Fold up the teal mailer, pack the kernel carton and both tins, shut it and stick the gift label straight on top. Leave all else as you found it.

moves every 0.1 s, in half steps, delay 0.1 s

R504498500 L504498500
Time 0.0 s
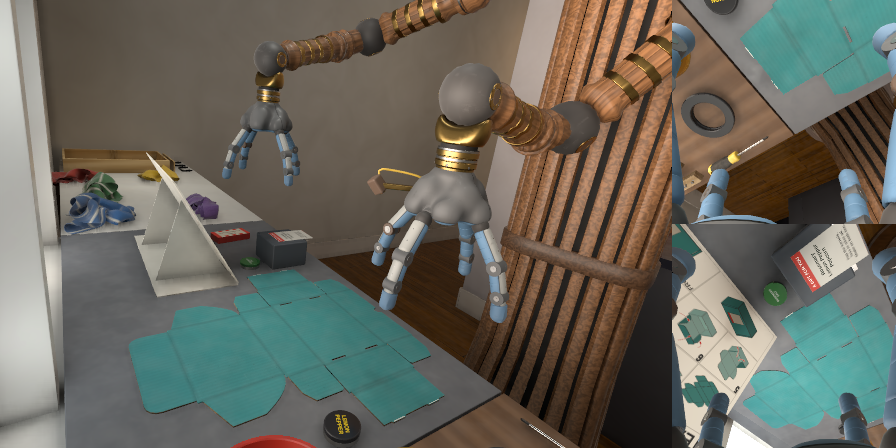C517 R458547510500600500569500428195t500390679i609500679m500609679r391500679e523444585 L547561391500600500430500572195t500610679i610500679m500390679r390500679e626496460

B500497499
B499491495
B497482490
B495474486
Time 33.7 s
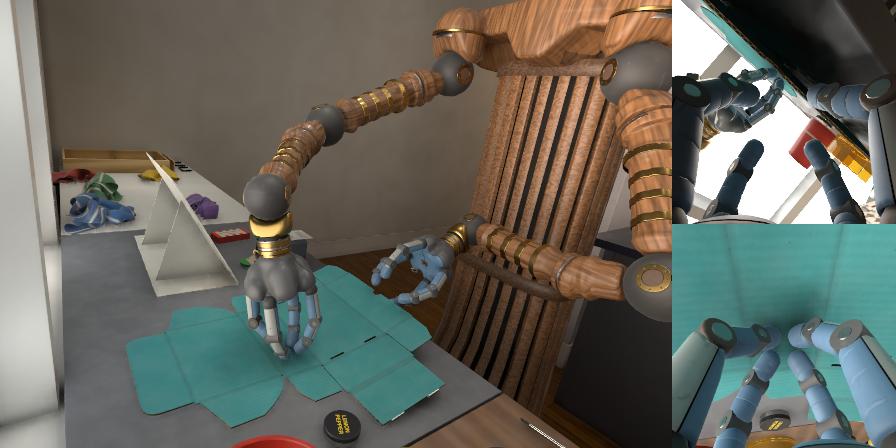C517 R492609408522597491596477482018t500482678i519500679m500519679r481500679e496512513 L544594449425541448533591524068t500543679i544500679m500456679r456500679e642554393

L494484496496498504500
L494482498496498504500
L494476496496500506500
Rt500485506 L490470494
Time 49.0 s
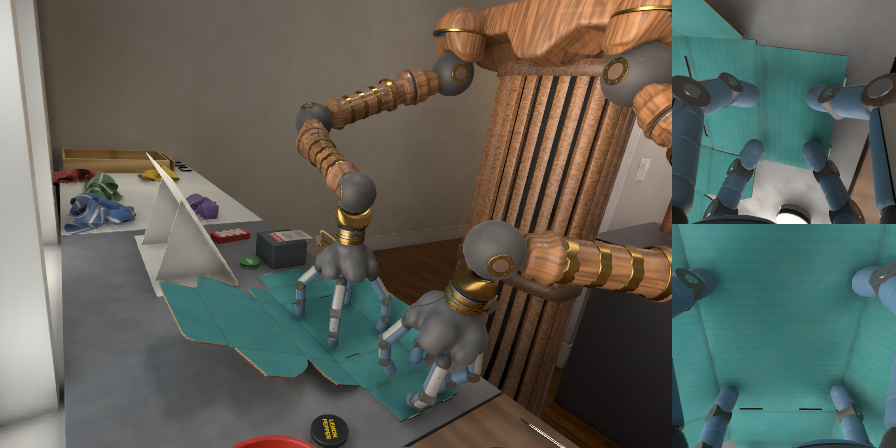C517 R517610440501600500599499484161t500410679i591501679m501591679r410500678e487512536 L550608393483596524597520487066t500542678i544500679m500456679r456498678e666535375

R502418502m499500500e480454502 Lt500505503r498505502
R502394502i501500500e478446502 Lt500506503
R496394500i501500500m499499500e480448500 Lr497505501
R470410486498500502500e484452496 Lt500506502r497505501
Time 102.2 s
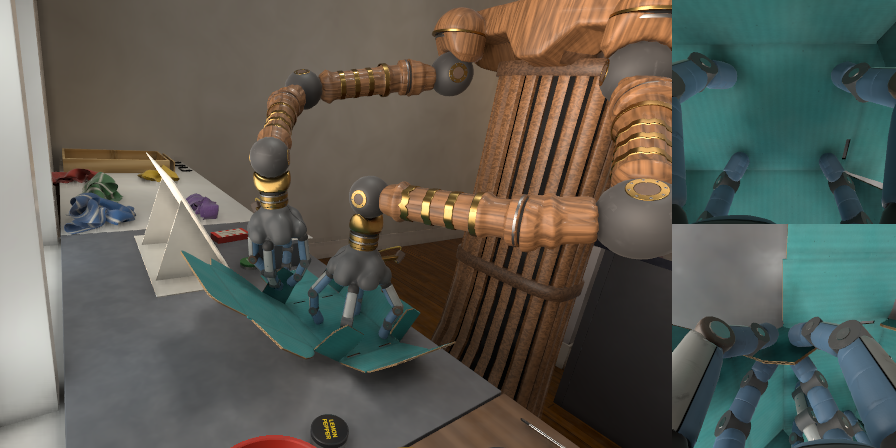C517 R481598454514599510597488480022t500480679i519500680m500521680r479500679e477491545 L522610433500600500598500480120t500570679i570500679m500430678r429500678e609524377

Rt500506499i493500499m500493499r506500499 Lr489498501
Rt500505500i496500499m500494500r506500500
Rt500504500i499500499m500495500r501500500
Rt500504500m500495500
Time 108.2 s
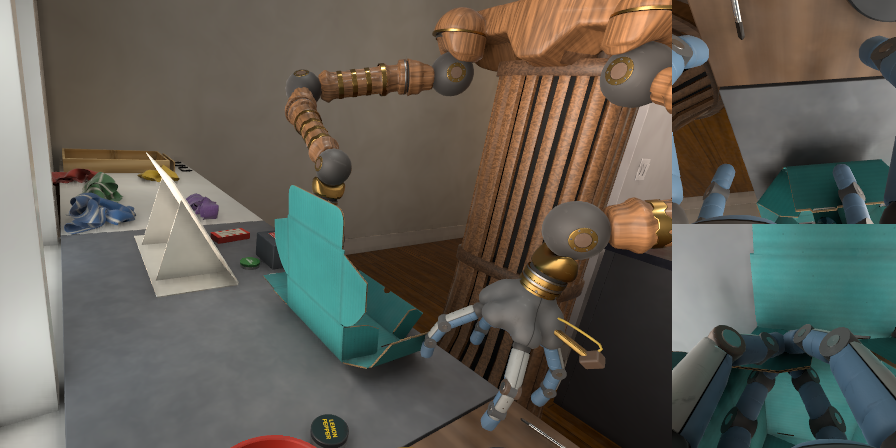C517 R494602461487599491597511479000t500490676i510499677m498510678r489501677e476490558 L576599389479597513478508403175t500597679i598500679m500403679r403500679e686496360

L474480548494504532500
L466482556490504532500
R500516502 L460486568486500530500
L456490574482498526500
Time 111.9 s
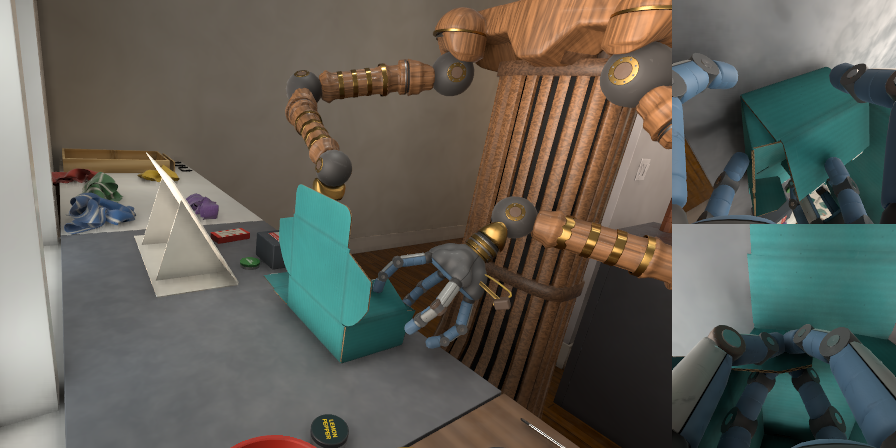C517 R495603461487599491597511480000t500491676i510499677m498511678r489502677e476491558 L549595423437577487490476404115t500567679i567500679m500431679r421500679e687542387

L492498506500496502500t500495500i495500500m500498500r512499500e494516512
L492498506500496504500t500495500i495500500r512499500e494514512
L492500506498496504500r512499500
L492500508498496504500r512499500
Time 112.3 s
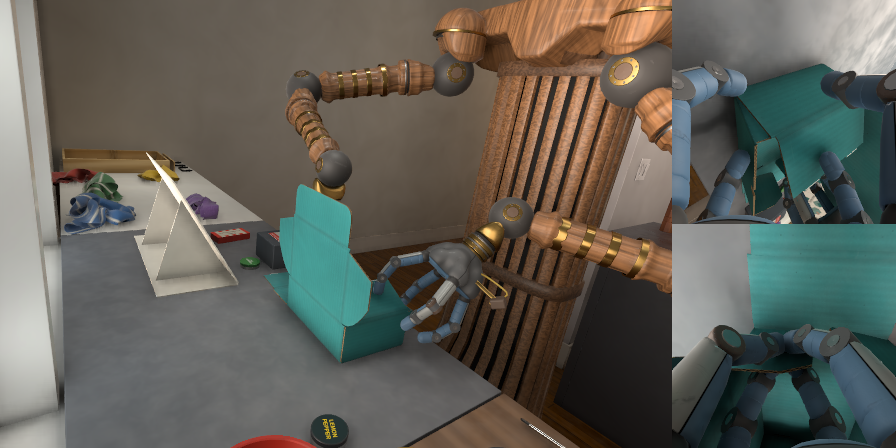C517 R495603461487599491597511480000t500491676i510499677m498511678r489502677e476491558 L547595423435575486493476403106t500559679i559500679m501434679r430501679e687545390

L492498508t500497499i496500499m499505500r503499500
L490498506498496502500t500494498i492500498m498510499r505499499
Lt500493499i491500498m498511499r505498499
Lm498509499
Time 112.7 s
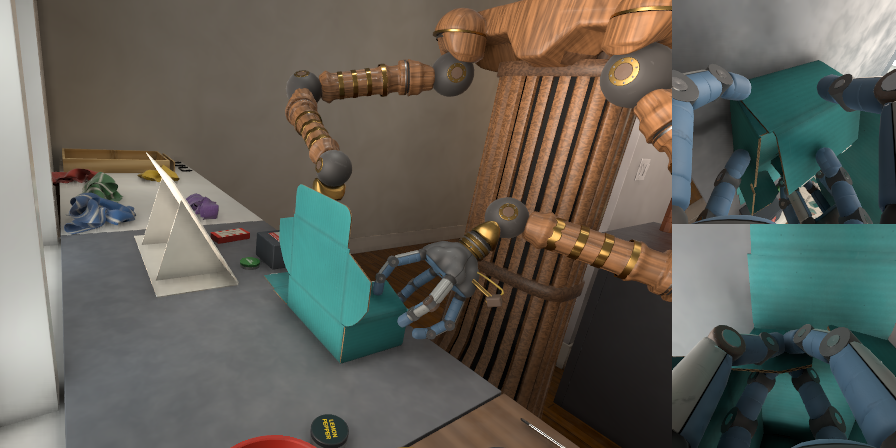C517 R495603461487599491597511480000t500491676i510499677m498511678r489502677e476491558 L546595425434573483496474403098t500553678i553500678m502435678r438502678e686547392

Lt500505501i506500501m498507500r505498500
Lm498507501r506497501
Lm497507501r506497501
L500500500500500500500m497507500r506497500
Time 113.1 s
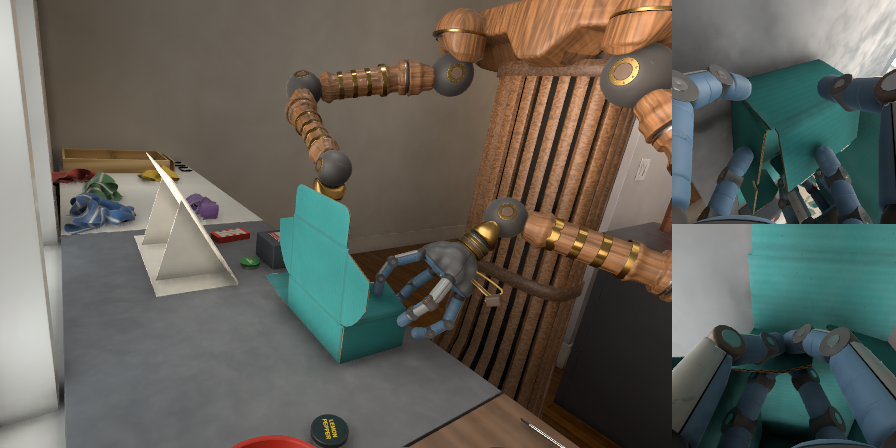C517 R495603461487599491597511480000t500491676i510499677m498511678r489502677e476491558 L545594425434573483496474403096t500556679i555500679m502440679r440502679e686548392

Lm497507499r506497500
Lm497507499
L500502500500500500500r505497499
R500512500 L494506500504508498500r505497499
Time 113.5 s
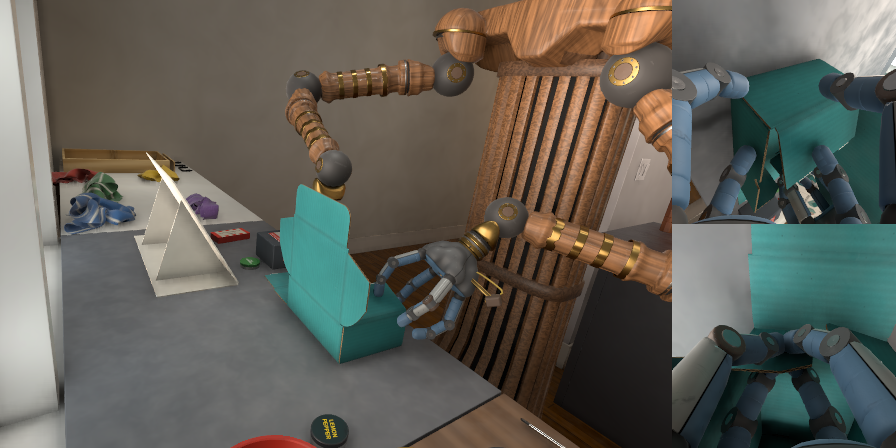C517 R495603461487599491597511480000t500491676i510499677m498511678r489502677e476491558 L545594425434573483496475403094t500557679i557500679m500443679r443501680e686548392

R498510500 L488510498508516494500
L486510498512518490500
L486510498516518484500m499503499r501497500
L486510498518514478500m499502499e448460448
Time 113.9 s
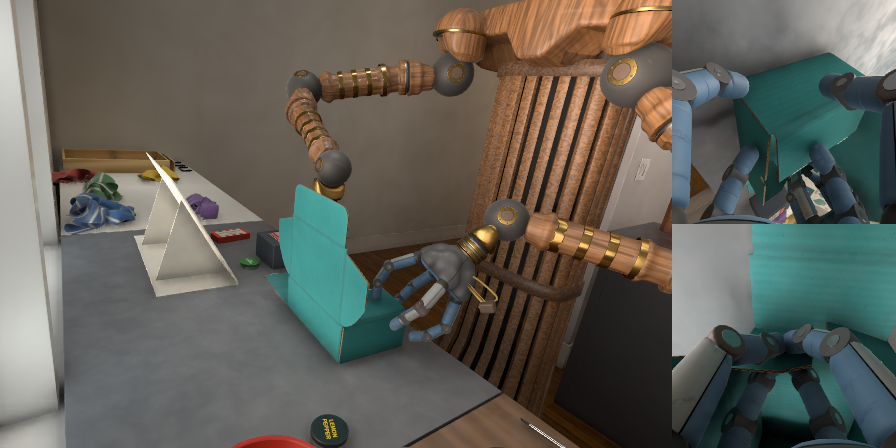C517 R495603461487599491597511480000t500491676i510499677m498511678r489502677e476491558 L544596425435576494487480403091t500557679i557500679m499446679r446500679e683542386

L486508498516512474500m500500499r499498500e434464452
L488506498512512472500m500499500
L490506496508510468500m500498500r498500500
L494504498504504468500
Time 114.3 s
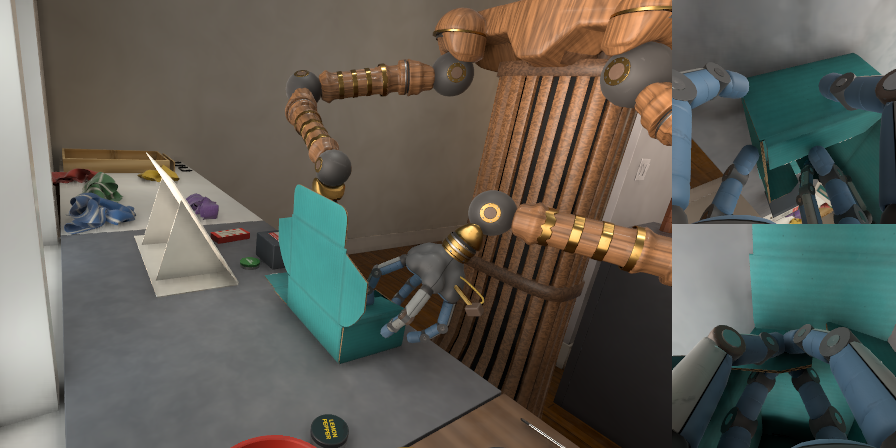C517 R495603461487599491597511480000t500491676i510499677m498511678r489502677e476491558 L542598425450586509475495403090t500557679i557500679m499447678r445498678e671534375

L496504500502498468500m500498500r498501500
L498502500502498472500m500498500r499502500
L496502502502498478500m500499501
L498502502500498486500m500499501r500502501
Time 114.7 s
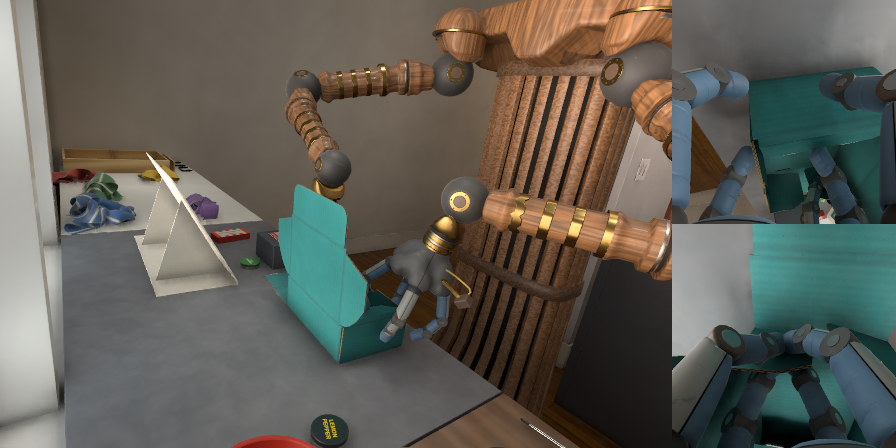C517 R495603461487599491597511480000t500491676i510499677m498511678r489502677e476491558 L541599424472595512474504404094t500557679i557500679m500443678r443498678e655528370

Lr500502501
hold
Lr500502500
L500500500502500496500t500498500i498500500
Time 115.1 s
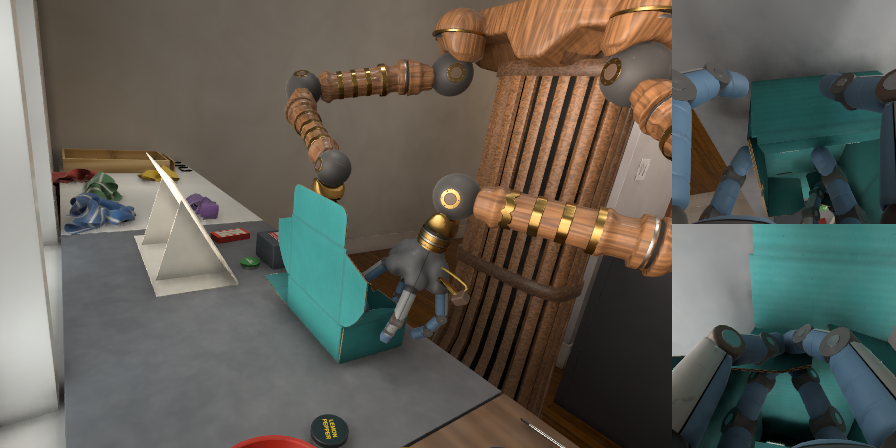C517 R495603461487599491597511480000t500491676i510499677m498511678r489502677e476491558 L541599424476596512474505403095t500557679i557500679m500442679r443499679e651528369

L500494500512500480500t500493500i493500500r501501500
L500486500524500460500t500498500i497500500m500504499r504500499
L496482502530500452500t500497499i494500499m500509498r509500498
L490482504528500454500t500496499i492500498m500513498r513500498
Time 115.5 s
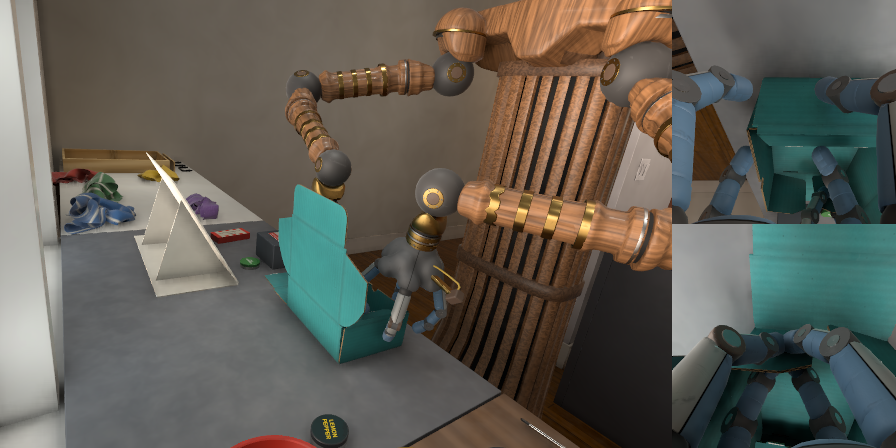C517 R495603461487599491597511480000t500491676i510499677m498511678r489502677e476491558 L542597425494597523477521405090t500553679i553500679m501443679r443500679e644525368

L474488494518500470500t500494499i491500498m499512498r512500498
L456496482i494500499
R502512502 L454506478492500512500t500494499i494500499m498507499r507501499
L460516482480500530500t500492499i491500498m497507499
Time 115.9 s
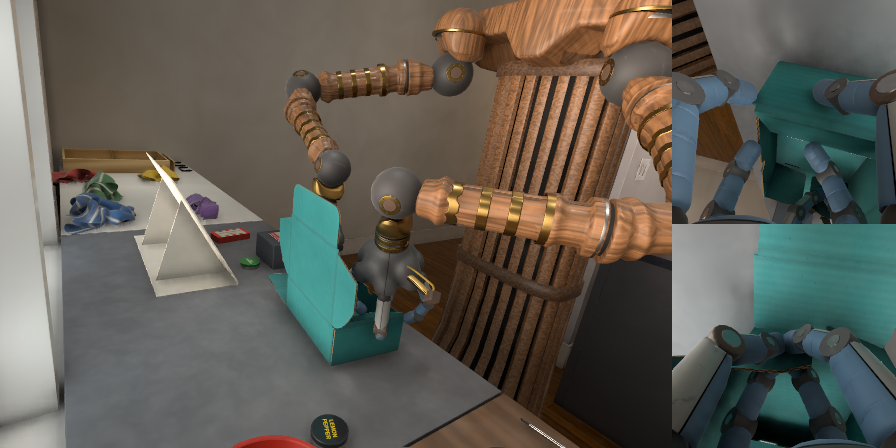C517 R494603461487599491597511480001t500490676i510499677m498510678r489501677e476490558 L536595422510594533481534408077t500550678i547500678m503453677r456498677e629522369

L476522494476500536500t500491498i490501498m495509498r504503500
L488530500474500534500t500494499i496501499m494506500r502502500
L494532504476498520500i500501500m492508499r501501500
L494530504480498506500t500495499i498502500r502501500
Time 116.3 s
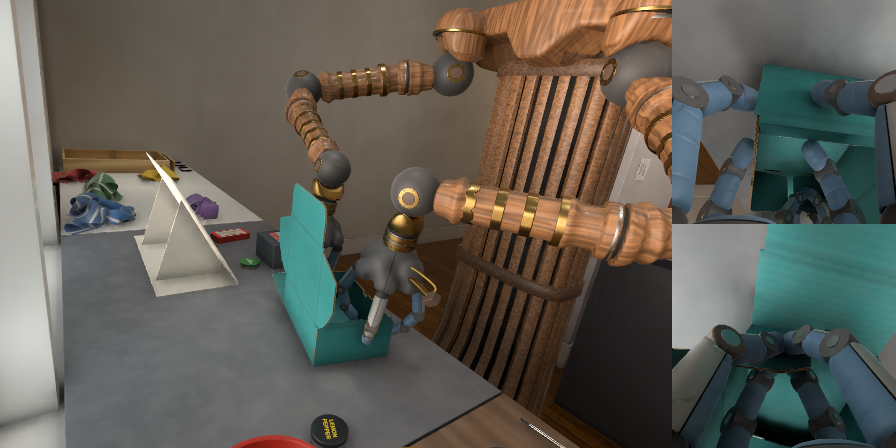C517 R494603461486599492597512479001t500490677i509499677m497510678r488500677e476491558 L531599419489598517475513404075t500548678i541499676m507453677r459499676e635523368

Rm504464471r536500472 L496528502480498496500t500494498i497501499m493509498r503501499
L498526498480498490500t500493498i495501499m492510498r504501499
L500526498482498490500t500492498i495500499m493510498r505501499
L500530498486498492500i495501498m492511497r505501498
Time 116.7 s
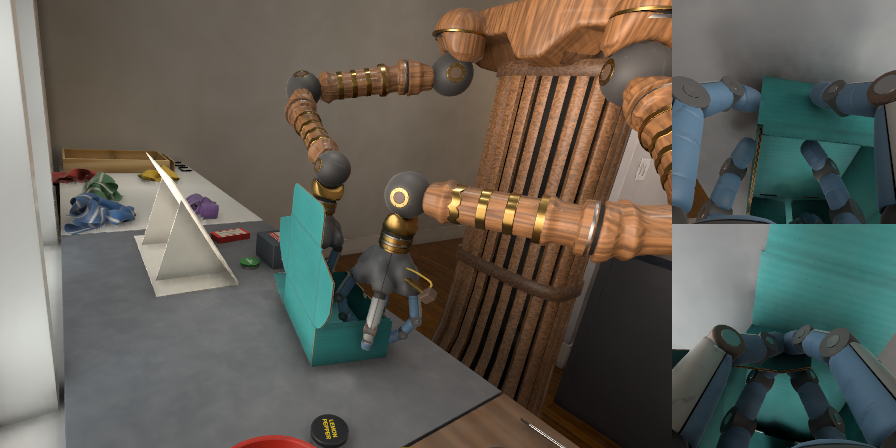C517 R494603461486599492597512479001t500490676i509500677m497510678r489500677e476491558 L531603419493600503476501403072t500546677i539499676m507455677r461499676e630523369

L500530502490498496500t500490498i493501498m493513497r507501498e472500508
L498526504i493501498m493513497r507501498
Rm505464471 L496520502t500491497i493501498m493512497
Lt500494498i499501500m493507499r500500501
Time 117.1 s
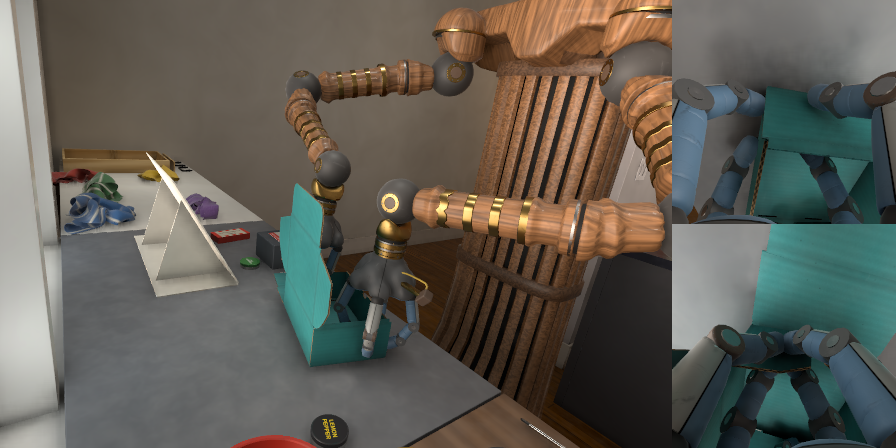C517 R494603461486599492597512479001t500490676i509500677m497510678r489500677e476491558 L532608419496600497477496403065t500543677i535499674m507459675r466500674e625522370

Lt500497500i503501502m492503501r495500502
Lt500499501i506501503m492500502r492500503
L496510502t500501501i507501503m492499502r492501503
Li507500499m500492499r494501502
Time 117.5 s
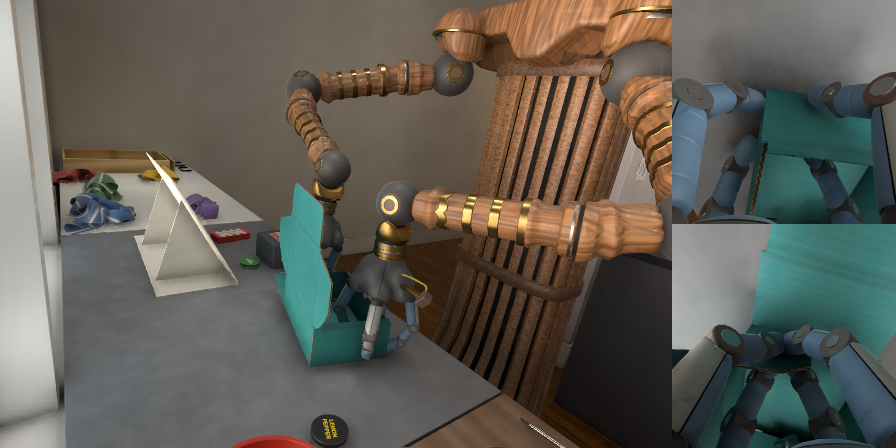C517 R494603461486599492597512479001t500490676i509500677m497510678r489500677e476491558 L532609418496600497477496403066t500544678i538499676m508458676r463499676e625523370

Li507499498m500493498r499501500
Li507499498r502500499
Rm506464471 Li509500500m497493498r503500499
Lt500500499i510500500m494492499
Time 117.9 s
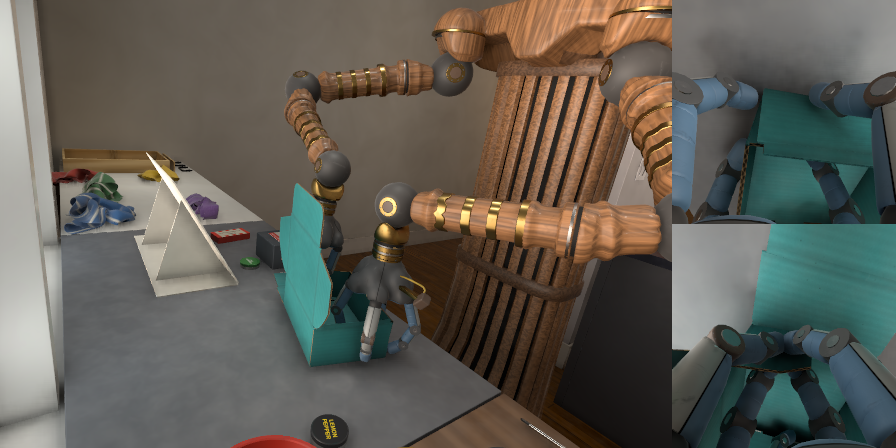C517 R494603461486599492597512479001t500490676i509500677m497511678r489500677e476491558 L531609418496600497477496403074t500545678i546499675m510452674r460498677e624523371

Lt500501500i510500500m492490500
Li510500500m493486502r502500499
hold
hold
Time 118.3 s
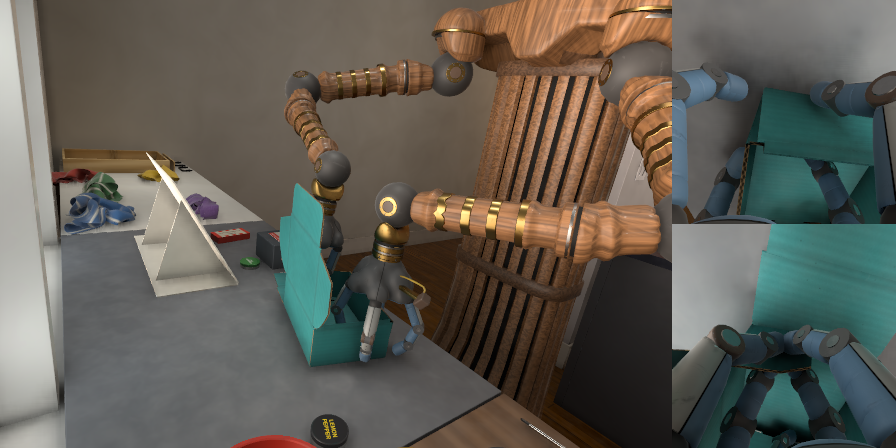C517 R494603461486599492597512479001t500490676i509500677m497511678r489500677e476491558 L531609419495600497477496403088t500547678i558499675m503439675r461498676e624523371

Lm506503500
Rt499524483m507464471
hold
hold
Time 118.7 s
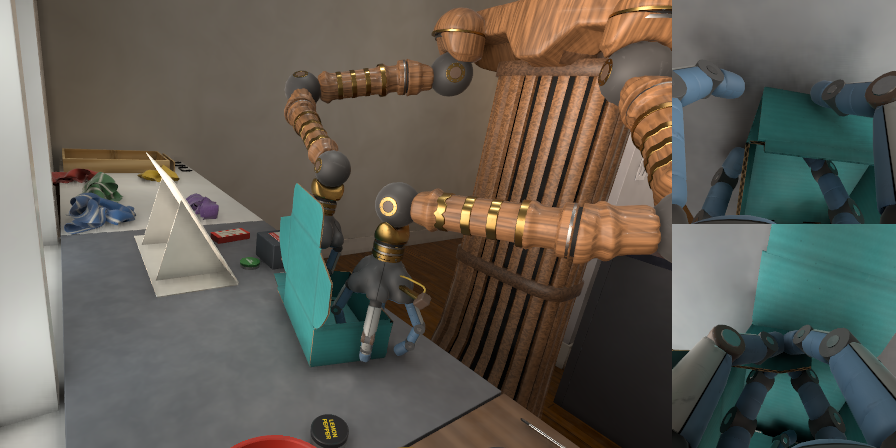C517 R494603461486599492597512479001t500490676i509500677m497511678r489500677e476491558 L531609419495600497477496403089t500547678i560499675m507439675r461498676e624523371

hold
hold
L504500500
Rt499524483m508464471r535499473
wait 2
Lt500491503r507503501
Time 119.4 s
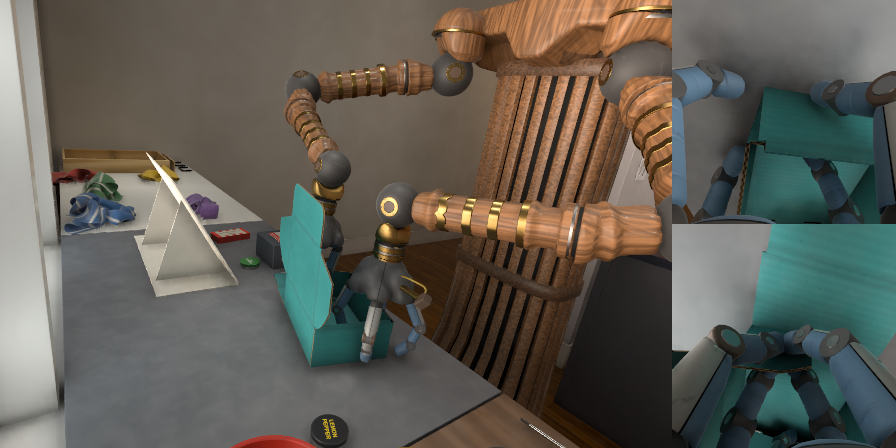C517 R494603461487599491597511479001t500490676i509500677m497511678r489501677e476491558 L531609419495600497477496403088t500547678i560499675m508439675r461498676e625523371

hold
L502502500
L502502502
hold
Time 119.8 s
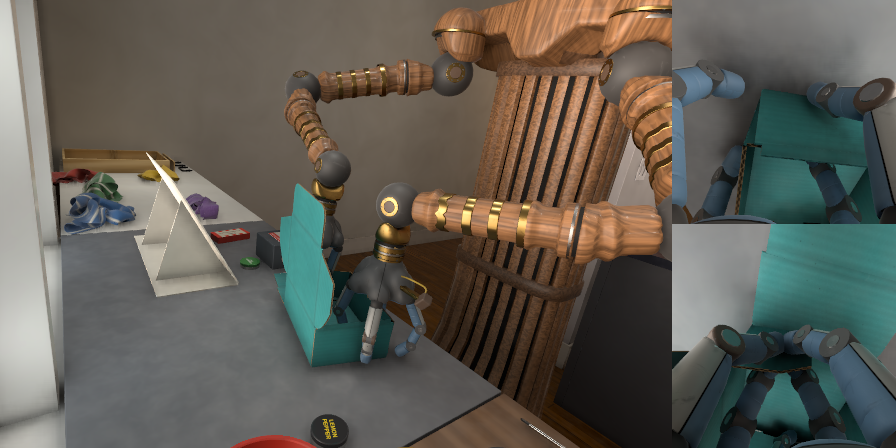C517 R494603461487599491597511479001t500490676i509500677m497511678r489501677e476491558 L531609418495600496477495403084t500543682i560499675m508439675r463498678e625523371

hold
hold
L502500504502502500500
hold
Rt499524483m509464471r535498473
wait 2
L502500500
L502500498
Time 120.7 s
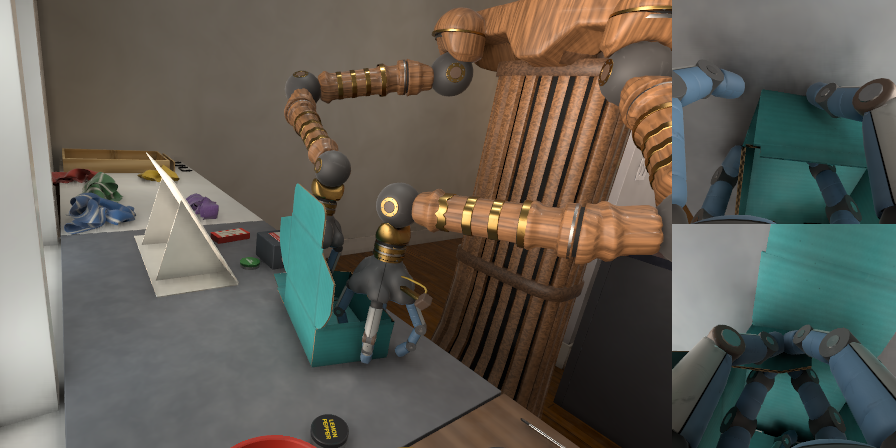C517 R494603461487599491597511479001t500490676i509500677m497511678r489500677e476491558 L531609418495600497477496403084t500543682i560499675m508439675r464499679e625523370

L504500496
L504500496
Rt499524483m510464471 L504500494
Rt499524483 L504498492
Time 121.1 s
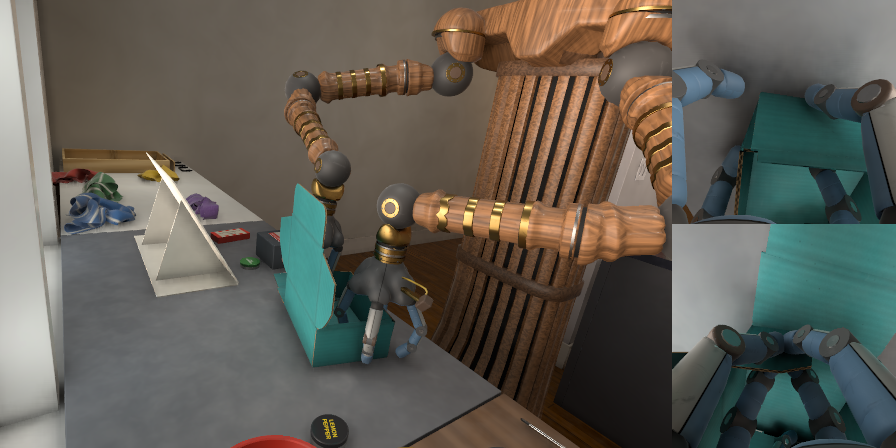C517 R494603461487599491597511479001t500490676i509500677m498511678r489501677e476491558 L532610417495600497477496403081t500541682i560499675m508439675r464498679e626523370

Rt499524483 L504498492
Rt499524483 L504498494t500497501
Rt499524483 L504498494t500496501
Rt499524483 L504498494t500496501
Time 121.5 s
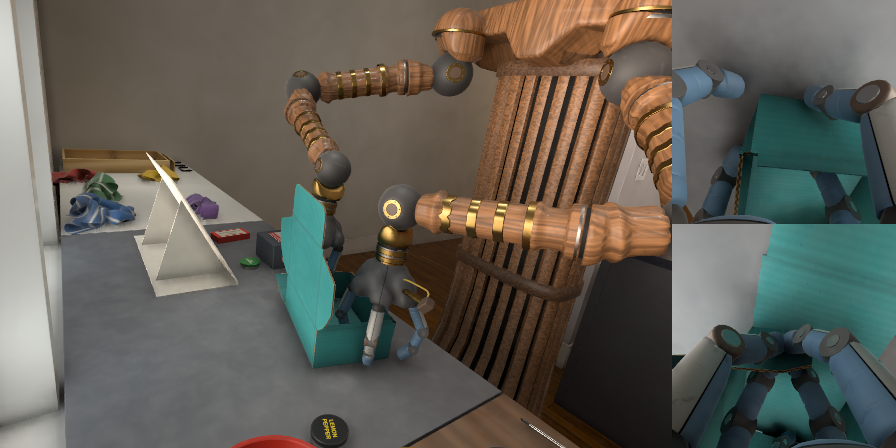C517 R494603461487599491597511479001t500490676i510499677m498511678r489501677e476491558 L532610416495600497476496403080t500539682i560499675m508439675r464498679e627523370

Rt499524483 L504498492
Rt499524483 L504496492
Rt499524483 L504496494
Rt499524483r535497473 L504498494
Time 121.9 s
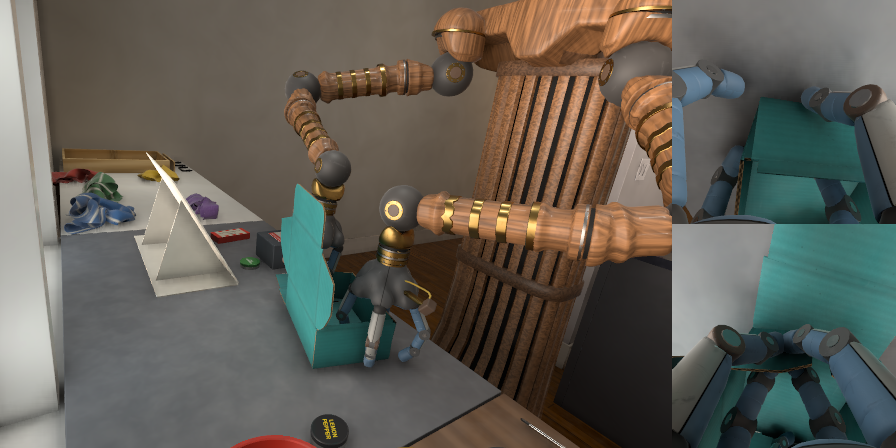C517 R494603461487599491597511480001t500490676i510499677m498510678r489501677e476491558 L533610415495600497476496403077t500536683i560499675m508439675r463498679e628522369

Rt499524483 L504498492
Rt499524483 L506498492t500497500
Rt499524483
Rt499524483r534496474 L504498496
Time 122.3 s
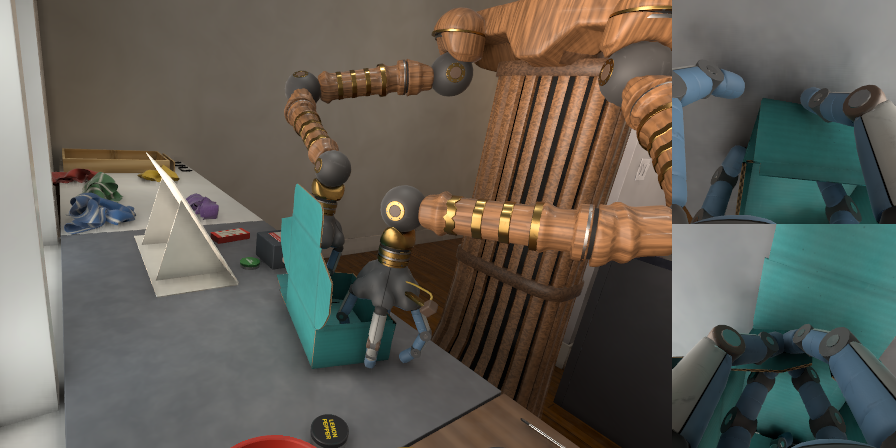C517 R494603461487599491597511480001t500490676i510499677m499510678r489501677e476491558 L533609414495600498476496403076t500535683i560499675m508439675r462497679e628522369

Rt499524483 Lt500498500
Rt499524483 Lt500496501
Rt499524483 Lt500495501
Rt499524483 Lt500495500
Rt500507493i488501491m504487490r512498491 Lt500495500
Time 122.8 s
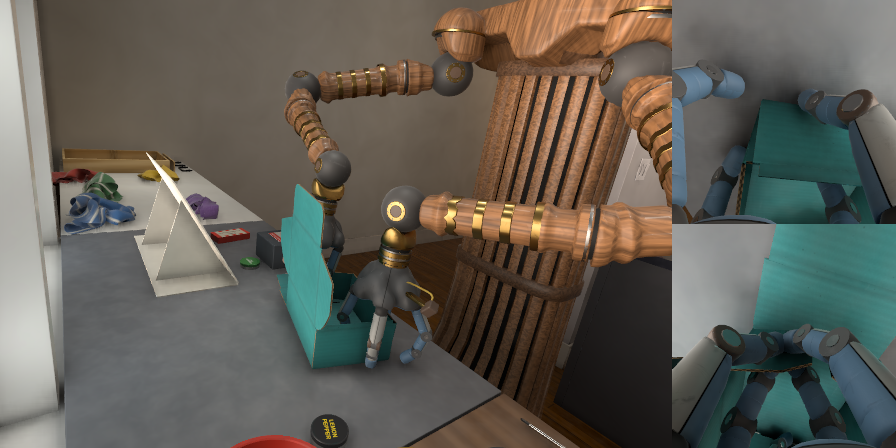C517 R494603461487599491597511480001t500490676i510499677m499510678r489501677e476491558 L533609413495600497476496403073t500532685i560499675m508439675r461497679e629522369

Rt500491500i507500501m500507501r493500501
Rt500491500 Lt500497500r507505498
Rt500490500i507501501m500516507r493500501
Rt500491499i507501500m500516506r493500500
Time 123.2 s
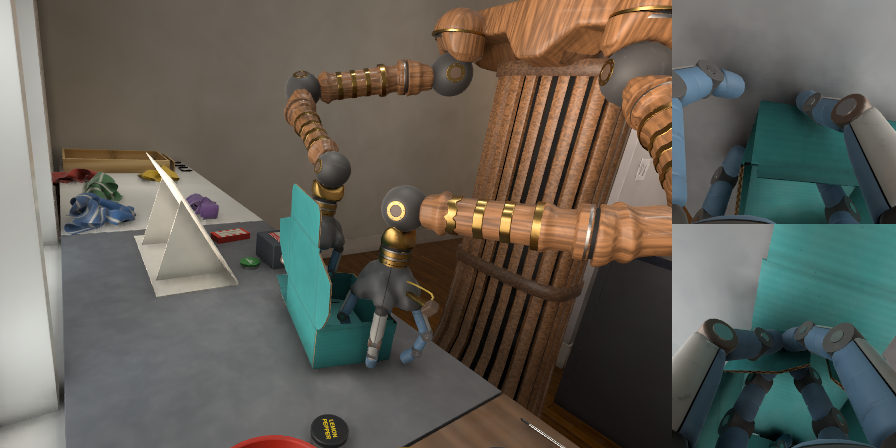C517 R495604461488599492597510480011t500484676i514498677m499514678r485501677e476491558 L533609413495600497476496403071t500530686i560499675m508439675r461496679e628522369

Rt500495501i507501500m500516506r493500500
Rt500498503i508501501m501517505r493499501
Rm501517504
Rt500500502m501517504r498499501
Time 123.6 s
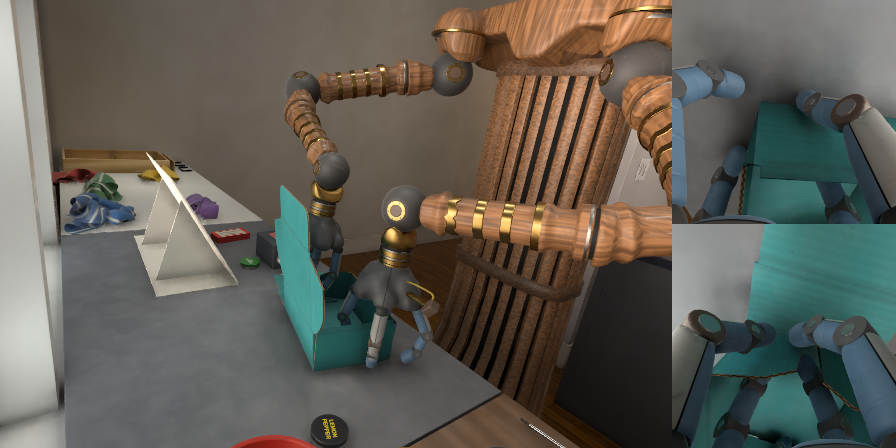C517 R495604461488599492597510480036t500476676i521499677m499531685r478501677e476491558 L533609413495600497476496403071t500530686i560499675m508439675r461496680e629522369

Ri501500501m501517503
Rm500518502
Rm500515500
Rm500513500
